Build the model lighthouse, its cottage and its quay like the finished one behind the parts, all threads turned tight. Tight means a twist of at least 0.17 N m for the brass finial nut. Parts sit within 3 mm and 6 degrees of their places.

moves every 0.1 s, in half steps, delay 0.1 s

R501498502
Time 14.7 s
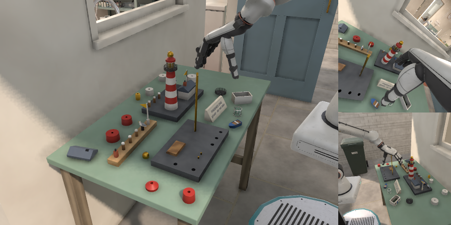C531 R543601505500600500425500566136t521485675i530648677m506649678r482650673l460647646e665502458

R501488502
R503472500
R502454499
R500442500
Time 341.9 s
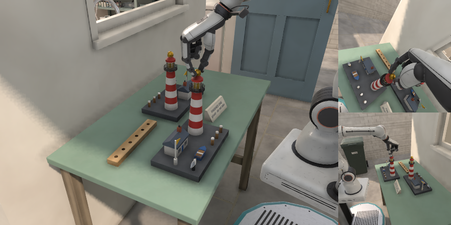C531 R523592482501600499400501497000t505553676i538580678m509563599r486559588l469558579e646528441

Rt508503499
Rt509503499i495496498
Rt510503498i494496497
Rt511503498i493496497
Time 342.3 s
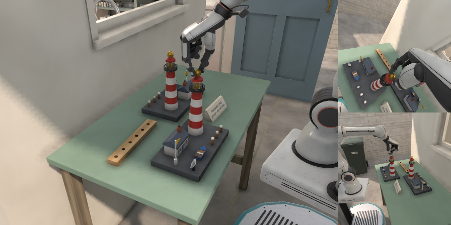C531 R523592482501600499400501497000t508551676i535582679m509563599r486559588l469558579e646528441

Rt511504498i493495497
Rt510506499i493494498
Rt509507498i495493498
Rt505500500i497499500
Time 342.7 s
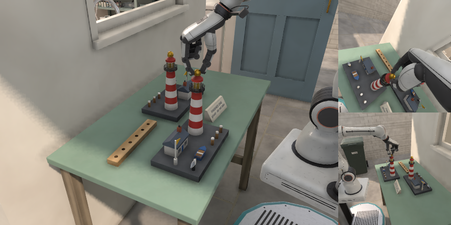C531 R523592483501600499400501497007t517547676i525587678m509563599r486559588l469558579e646528441

Rt503497500i499502500
Rt502496500i500503500
Rt498497499i502503499
Rt491500500i508500500
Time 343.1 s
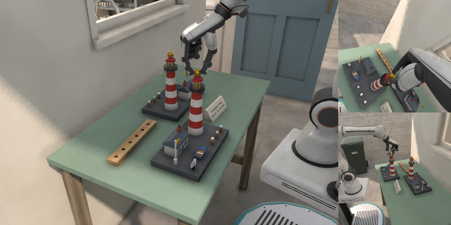C531 R523592483501600499400501497011t522544676i522589678m509563599r486559588l469558579e646528441

R501500502t485504500i513496500
Rt485508500i515492500
Rt491508500i509492500
Rt499508500i502493499
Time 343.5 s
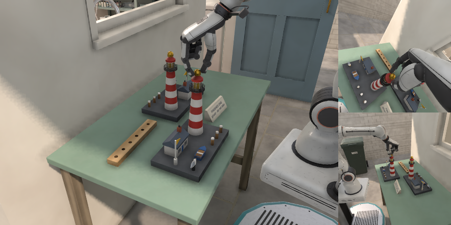C531 R524592483501600499400501497007t507546676i536586678m509563599r486559588l469558579e646528441

Rt505508499i496492498
Rt507508499i495492498
Rt507505500i496494499
Rt507504499i496495498
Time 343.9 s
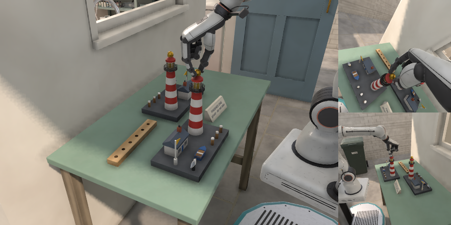C531 R523592483501600499400501497000t506553676i537581678m509563599r486559588l469558579e646528441

Rt508503499i495496498
Rt509503499i494496498
Rt510503499i493496498
Rt511504498i493495497
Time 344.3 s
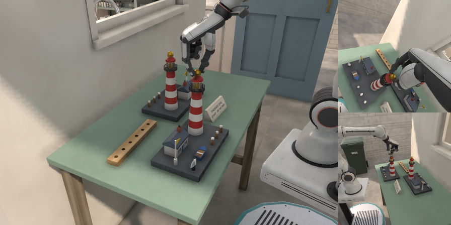C531 R523592482501600499400501497002t509551676i533584678m509563599r486559588l469558579e646528441

Rt511505498i493494497
Rt510506498i495493497
Rt508507498i497492498
Rt504499500i498501500
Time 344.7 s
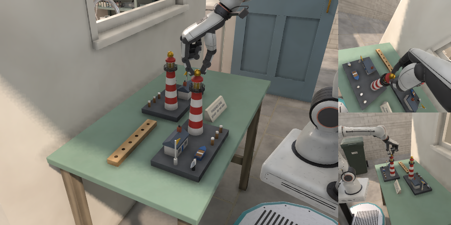C531 R523592483501600499400501497007t518546676i524587678m509563599r486559588l469558579e646528441

Rt502496500i499504500
Rt501496500i501504500
Rt495498499i506501499
Rt488502500i512498500
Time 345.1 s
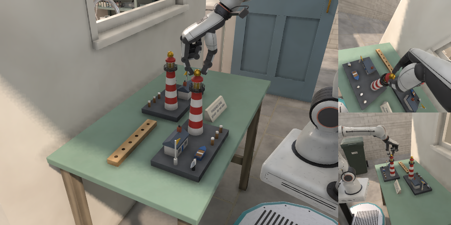C531 R523592483501600499400501497012t521543676i522590678m509563599r486559588l469558579e646528441

Rt484507500i515493500
Rt487509500i511492500
Rt495509499i504492499
Rt503508499i498492498
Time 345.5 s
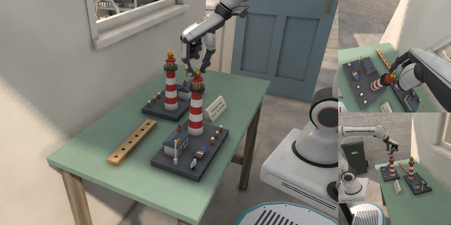C531 R524592483501600499400501497005t505548676i539585678m509563599r486559588l469558579e646528441

Rt506508499i495492498
Rt507505500i496494499
Rt507504500i496495499
Rt508503499i496496498
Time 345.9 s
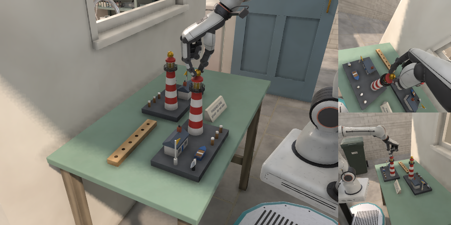C531 R523592482501600499400501497000t506554676i537581678m509563599r486559588l469558579e646528441

Rt509503499i495496498
Rt510503499i494496498
Rt511503499i493496498
Rt512504498i493495497
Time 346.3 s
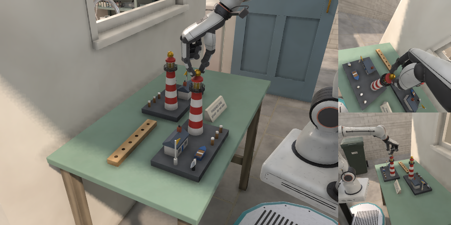C531 R523592483501600499400501497002t510550676i533584678m509563599r486559588l469558579e646528441

Rt511506498i493494497
Rt509507498
Rt505500500i497500500
Rt503497500i499502500
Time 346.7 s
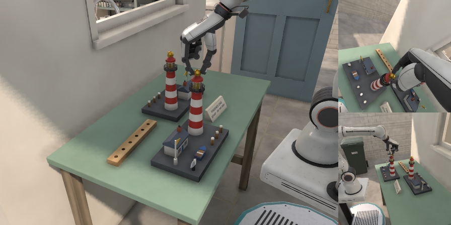C531 R523592483501600499400501497008t520546676i523587678m509563599r486559588l469558579e646528441

R502500499t501496500i499503500
Rt497497500i504502500
Rt490500500i510500500
Rt484505500i514495500
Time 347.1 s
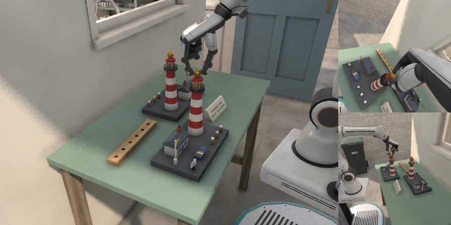C531 R524592482501600499400501497013t521543676i523590678m509563599r486559588l469558579e646528441

Rt485508500i513492500
Rt492509499i507492499
Rt500509499i500493499
Rt506509499i496492498
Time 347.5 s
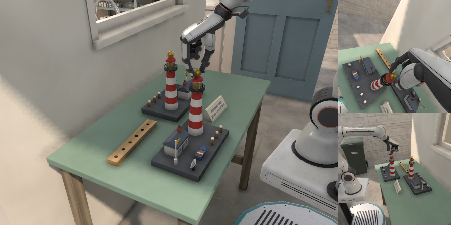C531 R524592482501600499400501497002t504550676i539583678m509563599r486559588l469558579e646528441

Rt507507499i496492498
Rt507504500i496495499
Rt508503499i496495498
Rt509503499i495496498
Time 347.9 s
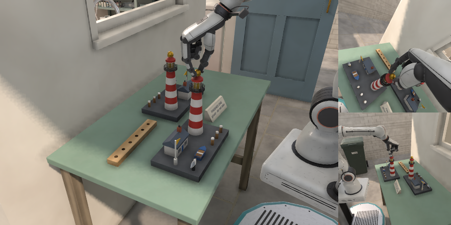C531 R523592482501600499400501497000t506553676i537581678m509563599r486559588l469558579e646528441

Rt510503499i494496498
Rt511503499i493496498
Rt511504498i493495497
Rt511506498i493494497
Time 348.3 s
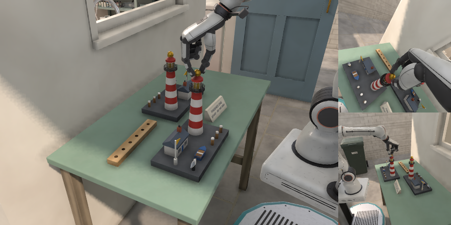C531 R523592482501600499400501497004t511549676i531585678m509563599r486559588l469558579e646528441

Rt510507498i495493498
hold
Rt504498500i499501500
Rt502496499i499504499
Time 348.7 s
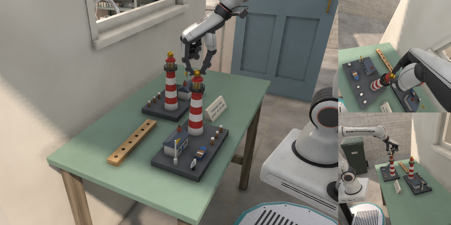C531 R523592483501600499400501497008t520546676i523587678m509563599r486559588l469558579e646528441

Rt499496499i501503499
Rt493499500i507501500
Rt486503500i513497500
Rt484508500i515493500
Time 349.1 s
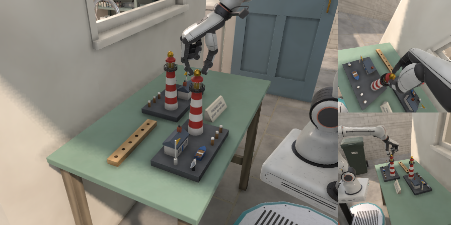C531 R524592482501600499400501497013t519542676i525590678m509563599r486559588l469558579e646528441

Rt489509500i510492500
Rt498508500i503492500
Rt504508500i497492499
Rt507508499i495492498
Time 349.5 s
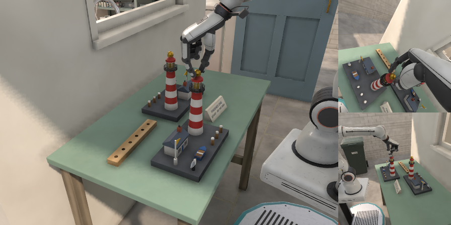C531 R523592482501600499400501497000t504551676i540582678m509563599r486559588l469558579e646528441

Rt507505499i496495498
Rt507504499i496495498
R501500502t508503499i495496498
Rt509503499i494496498
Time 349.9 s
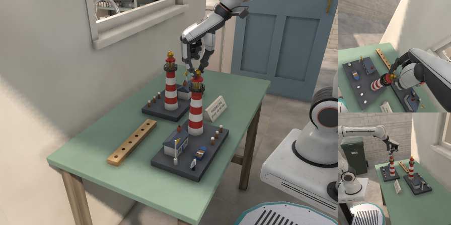C531 R523592482501600499400501497000t507553676i536581678m509563599r486559588l469558579e646528441

Rt511503499i494496498
Rt511504499i493495498
Rt511505498i493494497
Rt511506498i494493497
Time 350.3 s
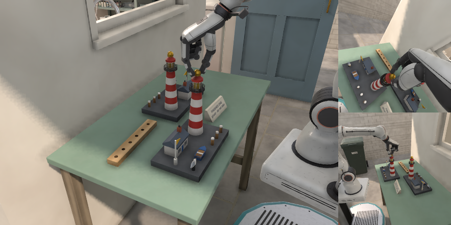C531 R523592483501600499400501497005t513548676i530586678m509563599r486559588l469558579e646528441

hold
Rt505500500i498500500
Rt503497500i499503500
Rt502496500i500504500
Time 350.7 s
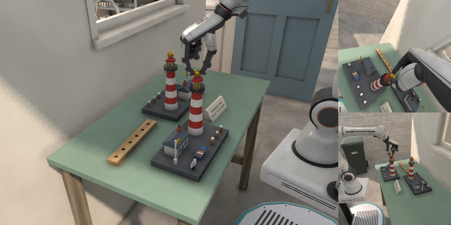C531 R523592483501600499400501497008t520546676i523587678m509563599r486559588l469558579e646528441

Rt495498499i504502499
Rt488501500i510499500
Rt484506500i515494500
Rt486508500i513492500
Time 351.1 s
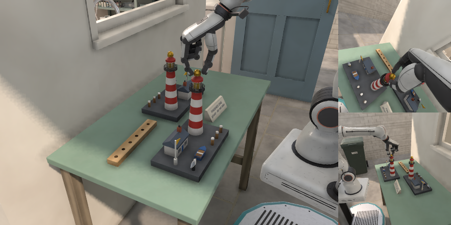C531 R524592483501600499400501497013t516543676i527590678m509563599r486559588l469558579e646528441

Rt494509499i506492499
Rt502509499i499492499
Rt506509499i495492498
Rt507505500i495494499
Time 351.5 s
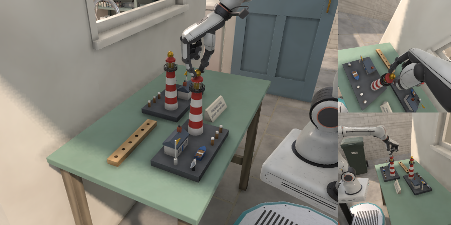C531 R523592483501600499400501497000t505553676i539581677m509563599r486559588l469558579e646528441

Rt507504500
Rt508503499i496496498
Rt509503499i495496498
Rt511502499i494496498
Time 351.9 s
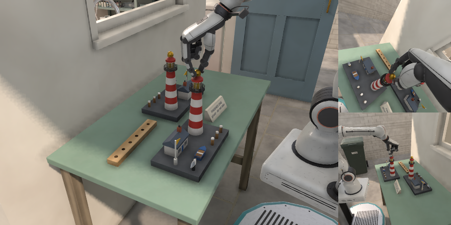C531 R523592482501600499400501497000t507553676i536581678m509563599r486559588l469558579e646528441

Rt511503499i493496498
Rt512504499i493495498
Rt512505498i494494497
Rt511506498i495493497
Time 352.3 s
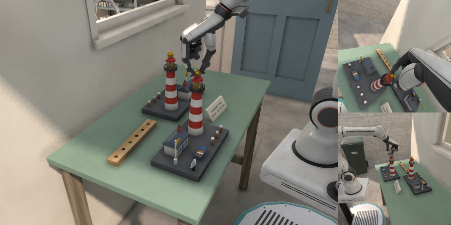C531 R523592482501600499400501497005t513548676i528586678m509563599r486559588l469558579e646528441

Rt507499500i496500499
Rt505497500i498502499
Rt504496500i499504500
Rt499497500i502503500
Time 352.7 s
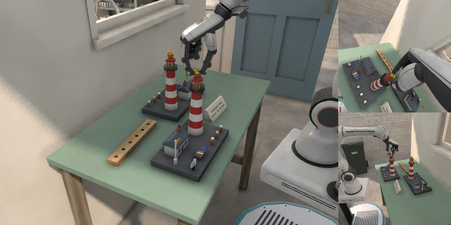C531 R523592483501600499400501497010t520545676i522588678m509563599r486559588l469558579e646528441

Rt492499500i509500500
Rt485504500i514496500
Rt484508500i514492500
Rt490509500i508492500
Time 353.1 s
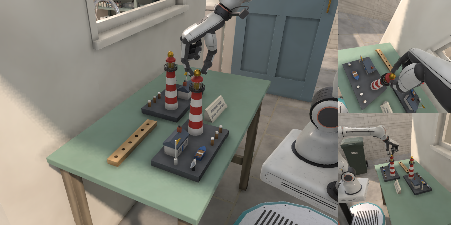C531 R524592483501600499400501497012t513543676i531589678m509563599r486559588l469558579e646528441

Rt499509499i502492499
Rt506509499i497492498
Rt507508499i495492498
Rt507504500i496495499
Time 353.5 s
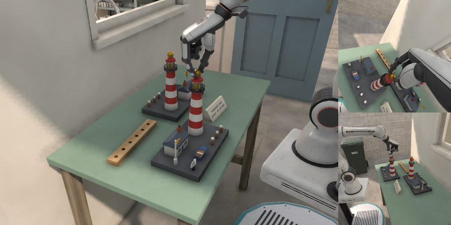C531 R523592483501600499400501497000t505554676i539580677m509563599r486559588l469558579e646528441

Rt507503500i496495499
Rt508503499i495496498
Rt510502499i494496498
Rt512502499i493496497
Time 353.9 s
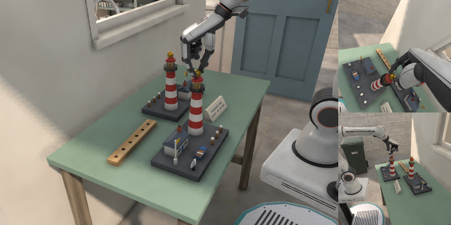C531 R523592482501600499400501497000t506553676i535582678m509563599r486559588l469558579e646528441

Rt513503499i493496497
Rt513504499i493495498
Rt512505499i494493498
Rt511506499
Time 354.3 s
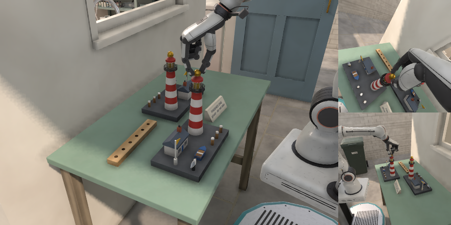C531 R523592483501600499400501497005t513549676i526587678m509563599r486559588l469558579e646528441

Rt508504499i499494498
Rt506499500i500500499
Rt505495500i500504500
hold
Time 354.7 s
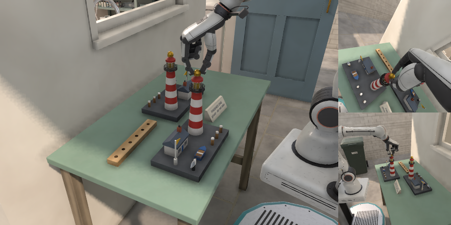C531 R523592483501600499400501497008t519546676i522588678m509563599r486559588l469558579e646528441

R502500499t501497500
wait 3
Ri499500500m500500502r500499501l500500501
Rt499500500m499500503r500498505l501498504
hold
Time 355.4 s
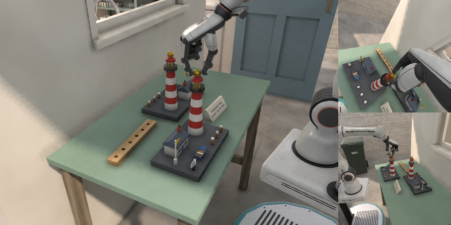C531 R524593482501600499400501497014t522542676i522591678m509563599r486559588l469558580e646528441

Rt499504500i500496500m500499505l501498504
Ri500495500m500499504
Ri500495500r500500501
Rt500501500i500497499
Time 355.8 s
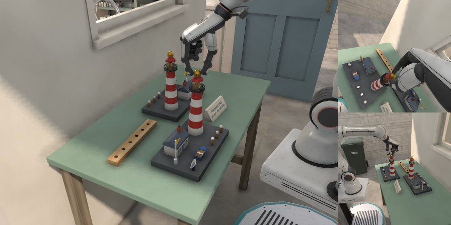C531 R523592482501600499400501497010t521545676i522589678m509562605r486557593l470556584e646528441

Rt501512497i502486496m500500498r500501498l501500498
Rt503523492i504476491m500499495r500500496l501500496
Rt503528490i505471489r500500496
Rm500500495r500500496l501501496
Rt503527491i505471489m500500495r500500496l501501496
